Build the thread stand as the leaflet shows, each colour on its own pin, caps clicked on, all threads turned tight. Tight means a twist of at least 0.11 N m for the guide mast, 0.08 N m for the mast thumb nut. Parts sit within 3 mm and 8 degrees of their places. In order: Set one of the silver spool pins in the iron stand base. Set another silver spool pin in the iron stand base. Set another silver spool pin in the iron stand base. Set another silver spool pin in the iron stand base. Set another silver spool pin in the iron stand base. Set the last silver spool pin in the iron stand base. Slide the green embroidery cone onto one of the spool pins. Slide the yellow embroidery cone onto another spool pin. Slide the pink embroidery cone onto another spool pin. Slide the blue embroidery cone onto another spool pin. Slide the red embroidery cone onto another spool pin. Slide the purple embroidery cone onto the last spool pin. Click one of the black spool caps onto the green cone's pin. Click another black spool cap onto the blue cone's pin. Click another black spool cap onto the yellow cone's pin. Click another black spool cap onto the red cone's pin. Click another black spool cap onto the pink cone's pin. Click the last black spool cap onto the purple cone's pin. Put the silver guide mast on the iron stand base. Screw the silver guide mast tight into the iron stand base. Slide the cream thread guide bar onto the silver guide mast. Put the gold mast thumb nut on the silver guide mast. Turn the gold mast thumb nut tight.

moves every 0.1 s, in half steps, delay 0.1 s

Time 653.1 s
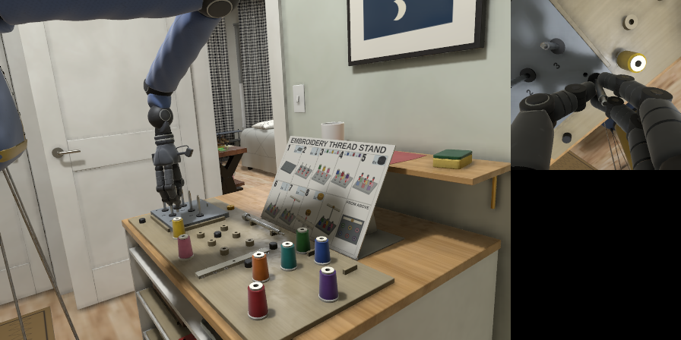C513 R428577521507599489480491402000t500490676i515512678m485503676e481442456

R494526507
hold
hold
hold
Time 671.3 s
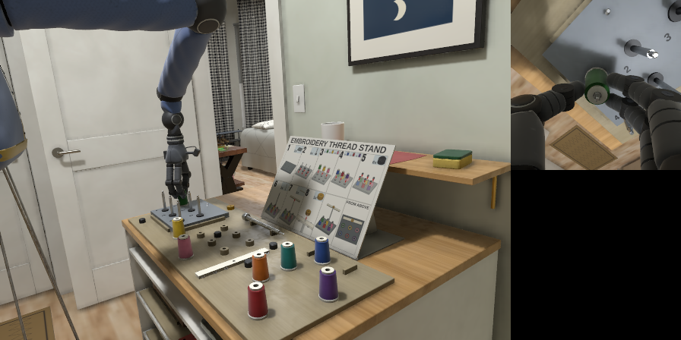C513 R425581563500600500481500402027t500474676i515524678m485524678e471444480

Rt500492500i500510500m500509500
Rt500492500
Ri500506500
hold
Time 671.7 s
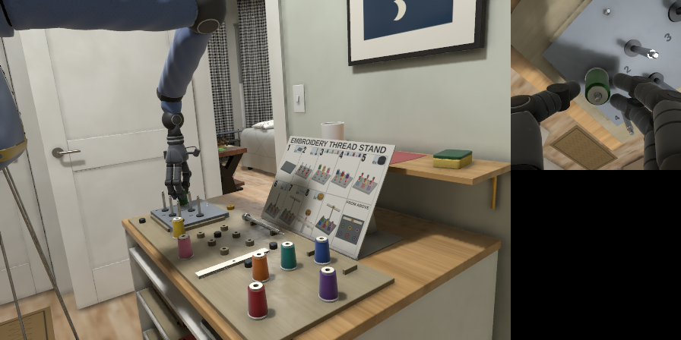C513 R425581563500600500481500402043t500467676i515532678m485532678e471445480

Rt500499501
R498486501
R498464501
R498436494
R501416480
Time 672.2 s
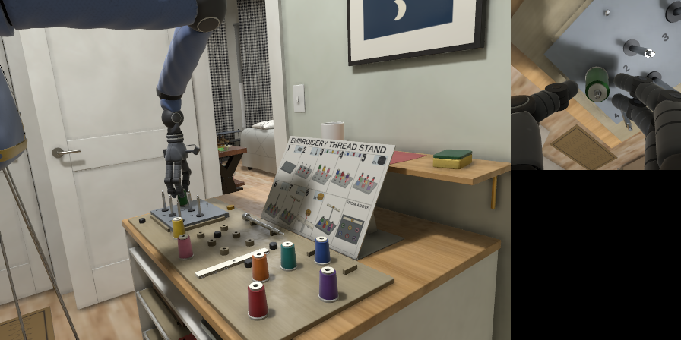C513 R425578563500600500481500402046t500465677i515533678m485534678e471443479

R505426453
R511460418
R513490396e535486415
R514498389e536490406
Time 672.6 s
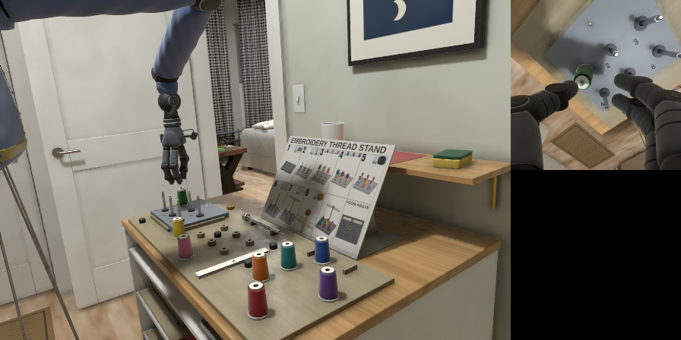C513 R427565554500600501481501402046t500465677i515533678m485534678e476433469

R516500388e532492406
R514502387
R512504390
R514508389
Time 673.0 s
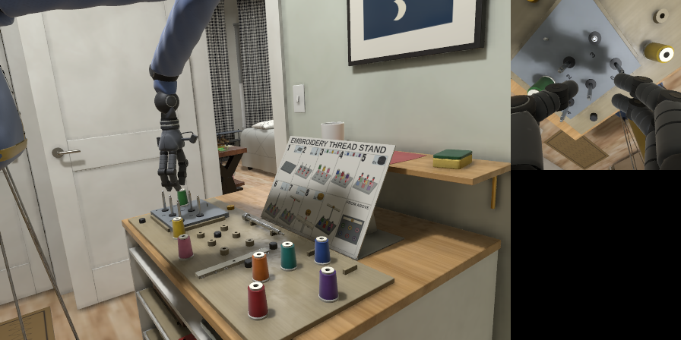C513 R430565531500600501481501402046t500465677i515533678m485534678e482431449

R514516393e518510403
R514526398e515514406
R510536421
R505542453
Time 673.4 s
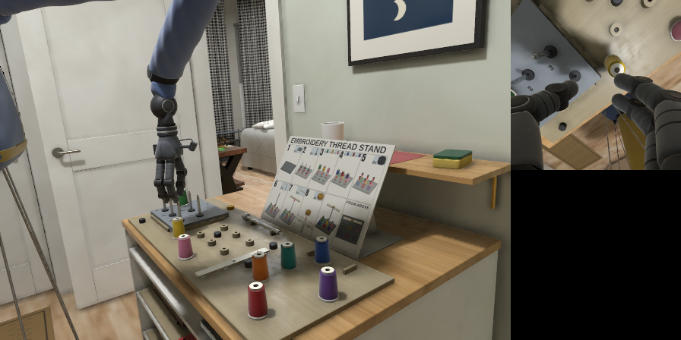C513 R434569508500600501481501402046t500465677i515533678m485534678e487433429

R498536479
R498516494
hold
hold
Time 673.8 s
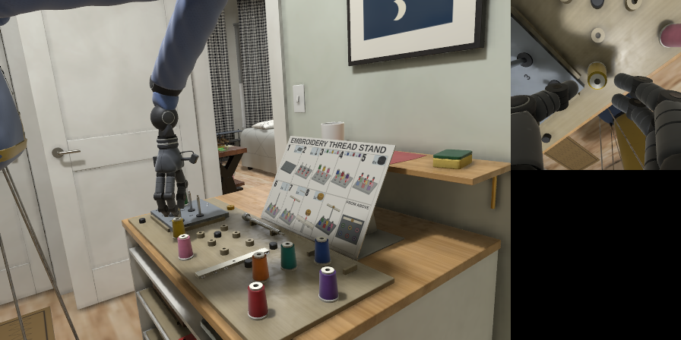C513 R435576501500600500481500402046t500465677i515533678m485534678e487438423

R498498501
hold
R498506501
R498518501
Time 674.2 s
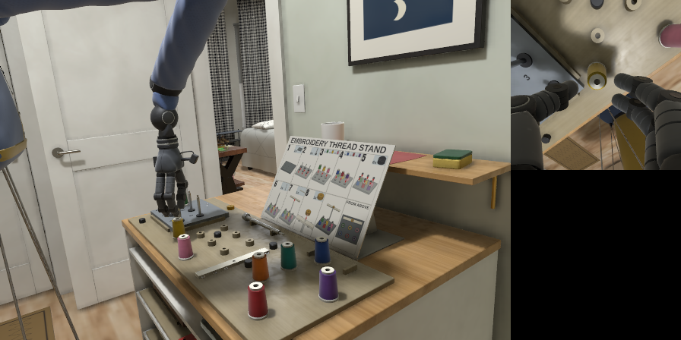C513 R435576501500600500481500402046t500465677i515533678m485534678e487438423

R499532503
R497540503
R496538501500500500500
R496530500
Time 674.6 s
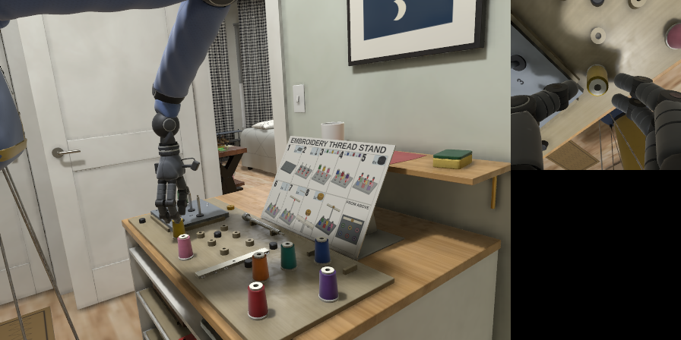C513 R435582501500600500481500402046t500465677i515533678m485534678e488443424

R498516501
R498506501
hold
hold
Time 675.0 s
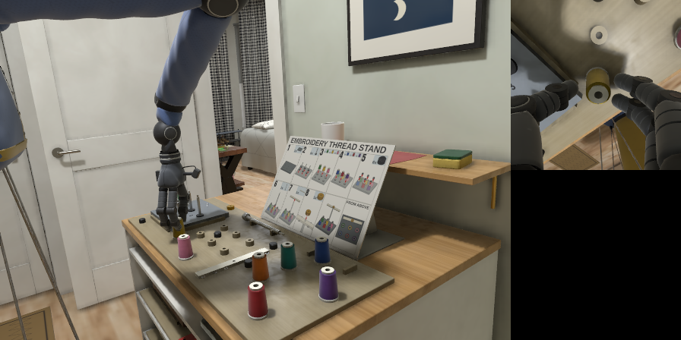C513 R435587501500600500481500402046t500465677i515533678m485534678e488447425

hold
Rt500509500i500491500m500492500
Rt500512500i500488500m500488500
Rt500505500i500497500m500497500
Rt500507498i500495499m500495499
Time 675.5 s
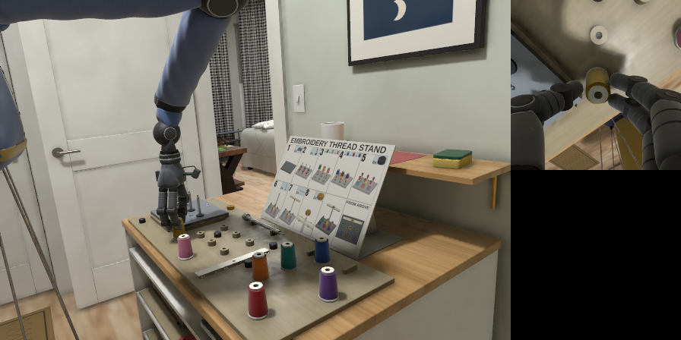C513 R435587501500600500481500402030t500473677i515525678m485526678e488447424

Rt500513495i500490497m500490497
Rt500514495i500488497
R498486501
R498466501t500513496i500489497m500491498
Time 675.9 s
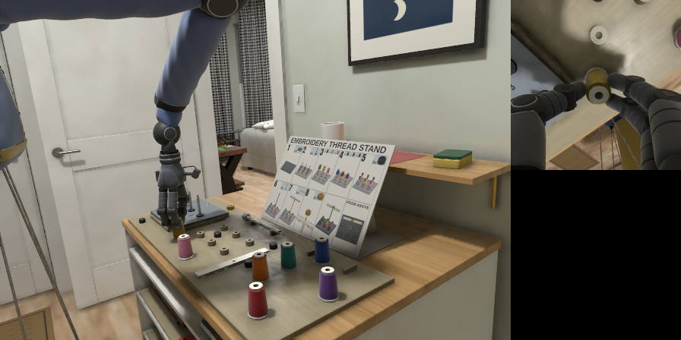C513 R435587501500600500481500402025t500476676i515524678m485524677e488447424

R497438508
R497414519t500512496i500490497
R496402538t500512496m500490497e494428517
R494404561t500513495i500489496
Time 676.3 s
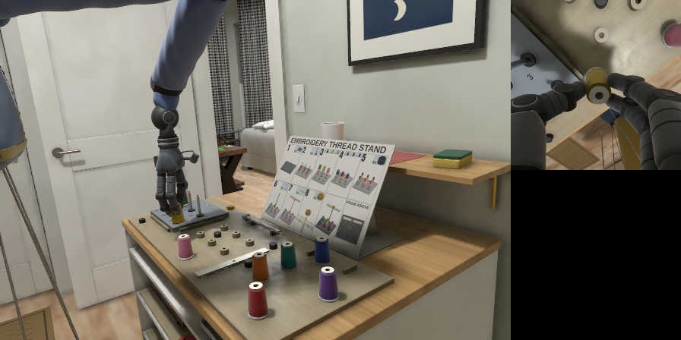C513 R435573503500600500481500402025t500477676i515524678m485524678e487439424

R492420583t500514495i500488496m500489496
R491438598t500513495
R491458607m500490497e482474585
R491470613
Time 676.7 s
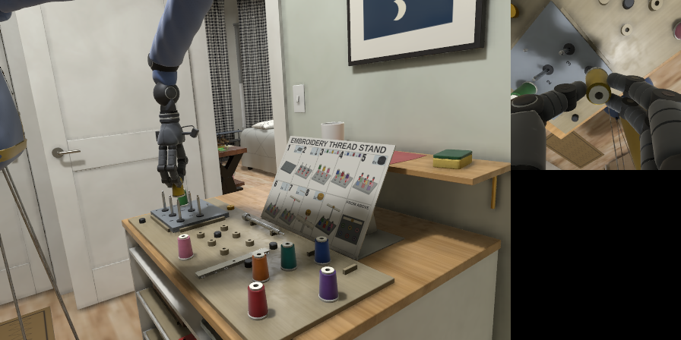C513 R434558521500600500481500402024t500477676i515524678m485523677e485427436

R491482613
R490494611
R492510589
R494528556
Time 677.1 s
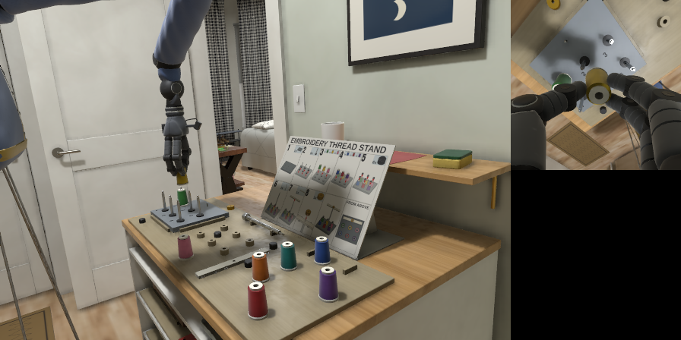C513 R432556544499600499481499402024t500477676i515524678m485524678e480426455

R496532523e495522521
R498518505
hold
Rt500512496i500489497
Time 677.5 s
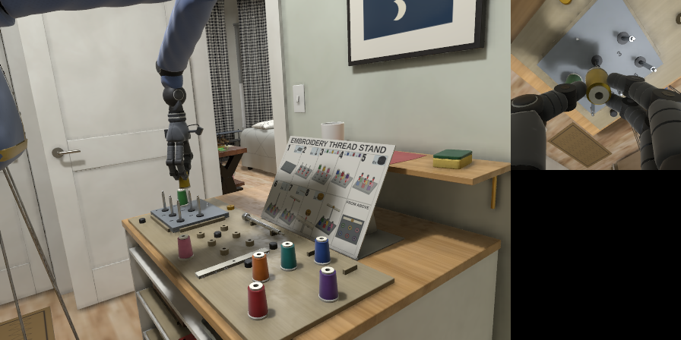C513 R432561549500600500481500402024t500477676i515524678m485524678e478429463

hold
R498500501
R503502501498500501500
R506502500
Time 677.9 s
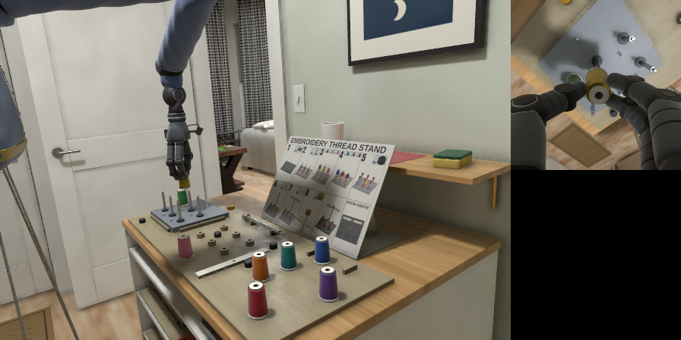C513 R432561549500600500481500402024t500477676i515524678m485524678e478429462

R508502499496500501500
R510502498
R509502501
R506504500497500499500t500511496i500490497m500491497
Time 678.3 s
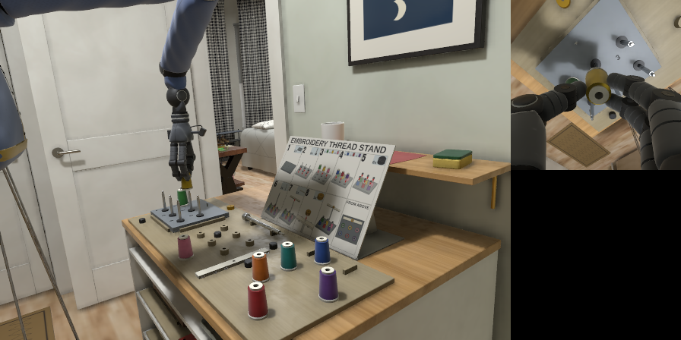C513 R435562549499600498481498402024t500477676i515524678m485523678e478430462

R502506499
R498508501
R496510501
R496510501
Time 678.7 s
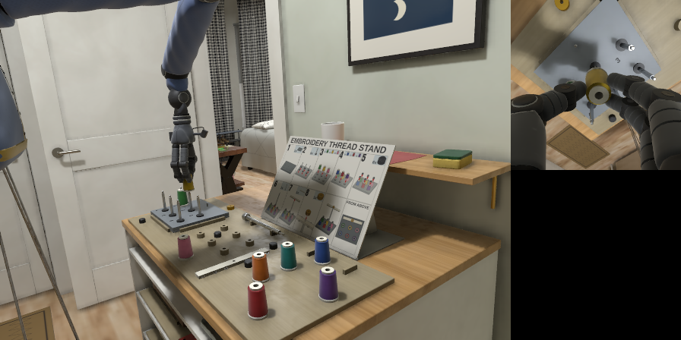C513 R436564548499600497481497402024t500477676i515524678m485524678e478431463

R498510501
R498510501
R496510501
R496510501
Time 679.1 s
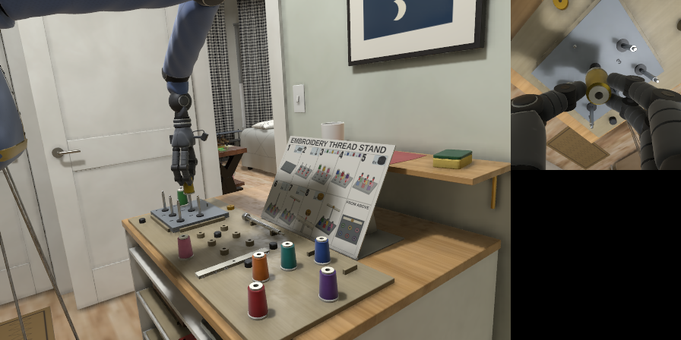C513 R436566548499600497481497402024t500477676i515524678m485524678e478432464

R498508501
hold
hold
hold
R496510501
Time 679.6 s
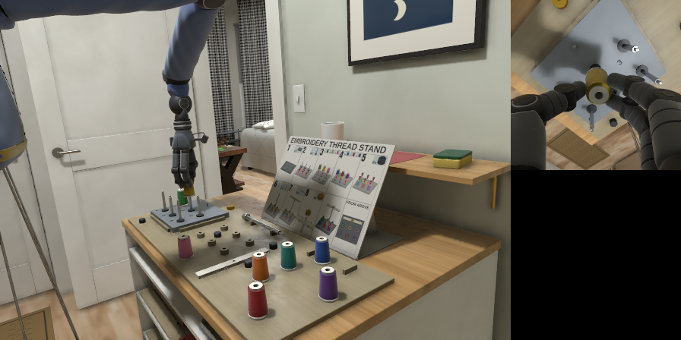C513 R436568548499600497481497402024t500477676i515524678m485524678e478434464

R496524501
R496536500
R497540499
R497540499
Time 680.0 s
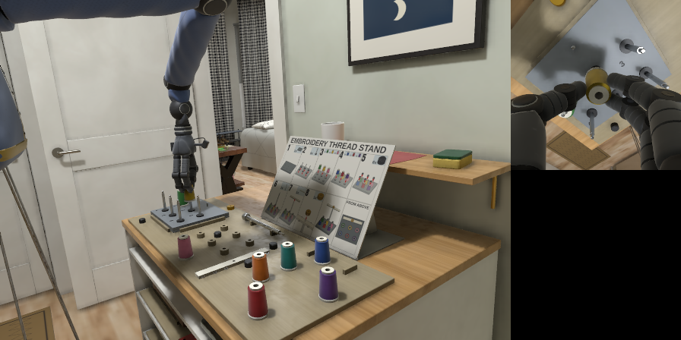C513 R436574548499600497481497402024t500477676i515524678m485524678e478437465

R498534501
R496524501
R496516501
R496506501
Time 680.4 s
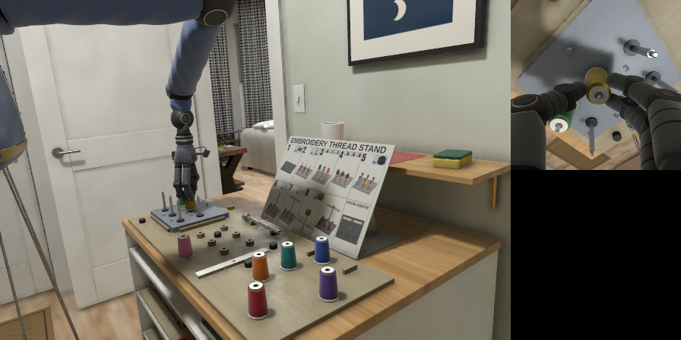C513 R436581548499600497481496402024t500477676i515524678m485524678e478443466

hold
R498500501
hold
Rt500509497i500492497m500493498
Rt500503499i500497499m500498499
Rt500499500i500501500m500501500
Rt500498500i500502500m500502500
Rt500497500i500503500m500503500
Rt500496500i500504500m500504500
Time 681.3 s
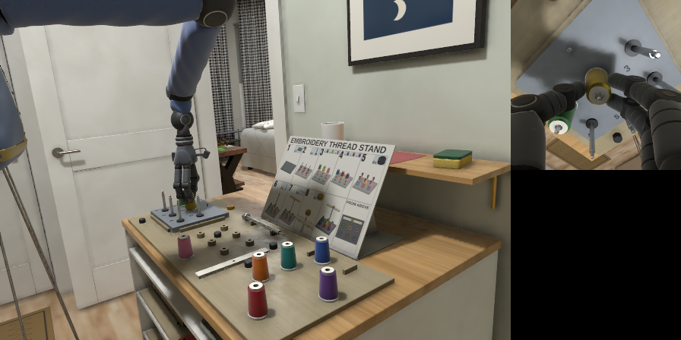C513 R436581548499600497481497402028t500475676i515525678m485525678e478444466

Rt500491500i500509500m500509500
Ri500507500m500507500
hold
Ri500501500m500501500
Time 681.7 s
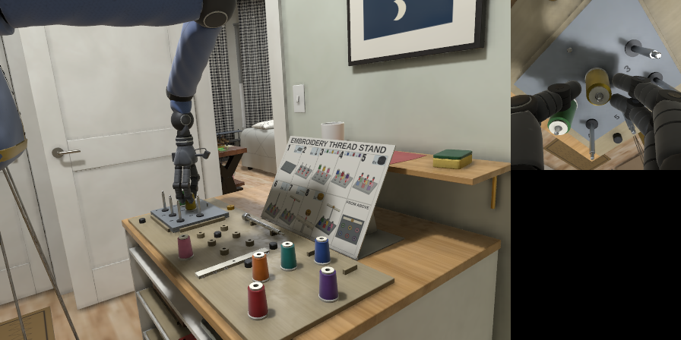C513 R436582548499600497481497402042t500467676i515532678m485532678e478444466

R498494501
R498476501
R497452497
R499430486
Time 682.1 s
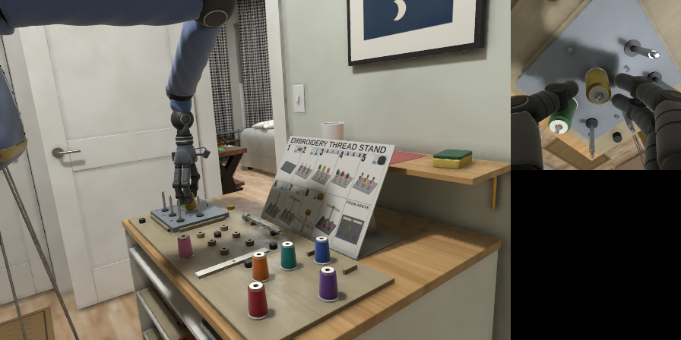C513 R436580548499600497481497402046t500465676i515534678m485534678e478443465

R501422465
R507442435
R509470408e525474415
R514490393501500502500e527486399
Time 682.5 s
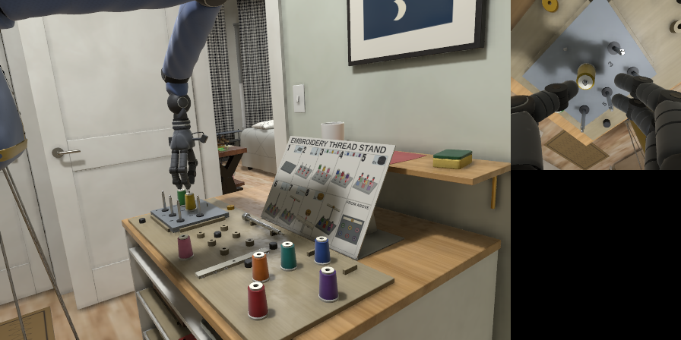C513 R436566541499600497481497402046t500465676i515534678m485533678e480433456

R514496393
R512498394500500500500
R509500393
R510496395
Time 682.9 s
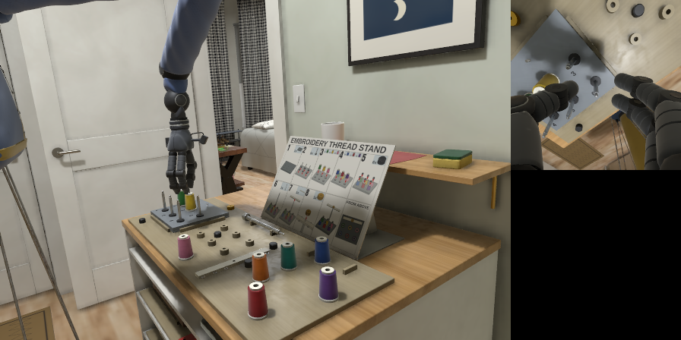C513 R440565519499600499481498402046t500465676i515534678m485533678e485431435

R512498394500500500500e507494388
R514500393e503494383
R511502392e500500380
R511506392e495504384
